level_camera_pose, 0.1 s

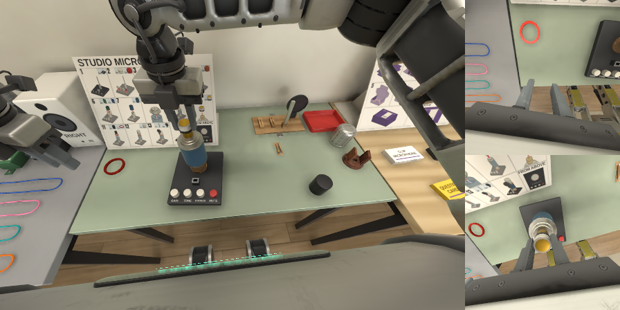R -113 259 271, -1 100 0, 100 1 -1, 31. L -369 285 181, 0 100 0, 99 0 -15, 32. Base. Head -6 55. Camera 476, 0 82 57, 100 0 0
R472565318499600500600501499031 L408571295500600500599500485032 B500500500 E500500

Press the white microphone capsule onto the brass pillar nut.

R472564317500600500600500499021
